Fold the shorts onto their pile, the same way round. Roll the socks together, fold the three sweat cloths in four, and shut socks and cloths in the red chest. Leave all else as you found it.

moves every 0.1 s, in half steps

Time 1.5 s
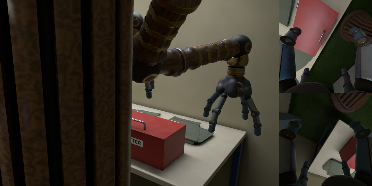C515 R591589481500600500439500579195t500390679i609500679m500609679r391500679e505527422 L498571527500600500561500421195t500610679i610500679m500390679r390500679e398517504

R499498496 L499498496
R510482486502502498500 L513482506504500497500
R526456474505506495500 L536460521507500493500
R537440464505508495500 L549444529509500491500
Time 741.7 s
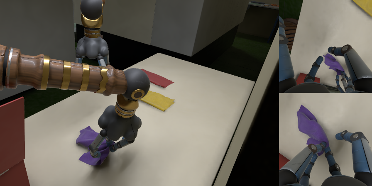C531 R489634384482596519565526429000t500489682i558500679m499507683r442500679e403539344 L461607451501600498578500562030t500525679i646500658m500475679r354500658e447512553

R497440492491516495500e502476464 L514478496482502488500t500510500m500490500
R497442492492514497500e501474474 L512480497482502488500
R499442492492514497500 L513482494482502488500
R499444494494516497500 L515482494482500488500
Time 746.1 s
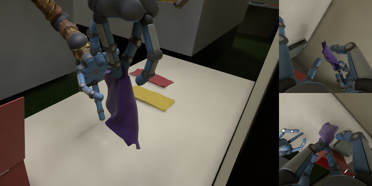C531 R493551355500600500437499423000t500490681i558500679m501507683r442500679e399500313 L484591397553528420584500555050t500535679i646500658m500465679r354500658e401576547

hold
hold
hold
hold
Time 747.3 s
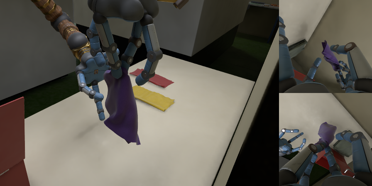C531 R493551355500600500437499423000t500490681i558500679m501507683r442500679e399500313 L484591397553528420584500555050t500535679i646500658m500465679r354500658e401576547

hold
hold
hold
hold
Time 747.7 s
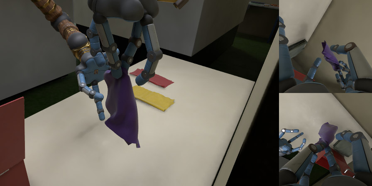C531 R493551355500600500437499423000t500490681i558500679m501507683r442500679e399500313 L484591397553528420584500555050t500535679i646500658m500465679r354500658e401576547

hold
hold
hold
hold
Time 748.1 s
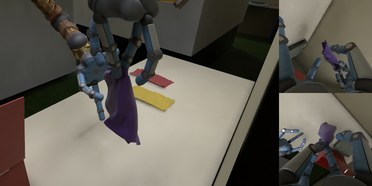C531 R493551355500600500437499423000t500490681i558500679m501507683r442500679e399500313 L484591397553528420584500555050t500535679i646500658m500465679r354500658e401576547

L493498477498494498500t500497500m500503500e488530467
L489498455496488496500t500495500m500505500e477556438
L488498447496486496500t500495500m500505500e476562428
L488496447496484496500t500495500m500505500e478556428
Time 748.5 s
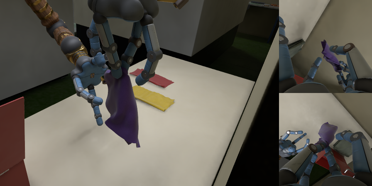C531 R493551355499600499437499423000t500490681i558500679m501507683r442500679e399500313 L483591389559525423580500560042t500531679i646500658m500469679r354500658e397585537

L488496449496484496500t500495498i498500501m500508497r501500501e478550428
L490496451496486496500t500498500i500500499m500502500r500500499e482542432
L495498460t500495498i499500501m500507497r501500501e500526450
L505500471t500501501i502500499m500498501r499500499e517510470
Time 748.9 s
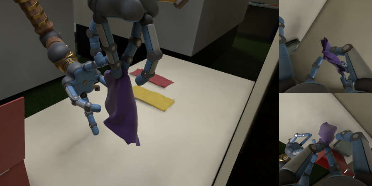C531 R493551355500600500437499423000t500490681i558500679m501507683r442500679e399500314 L482591379566521428574500567033t500526678i645500658m500474678r356500660e394593524

L509500477r496500497e526504479
L507500477r498500498e526502479
L507500477e519506476
L508498479e513508474
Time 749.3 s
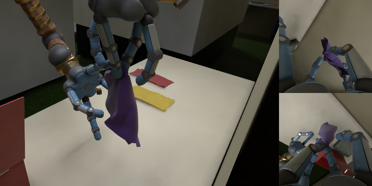C531 R493551356499600499437499423000t500490681i558500679m501507683r442500679e399500314 L485591374566522428574500567035t500528679i646500657m500473678r354500658e398594519

L502498486e508506483
Le503502492
hold
hold
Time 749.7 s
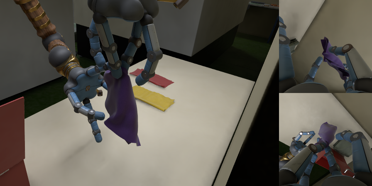C531 R493550355500600500437499423000t500490681i558500679m501507683r442500679e399500313 L486591372566521428574500567035t500528679i646500657m500472678r354500658e399595518

hold
hold
hold
hold
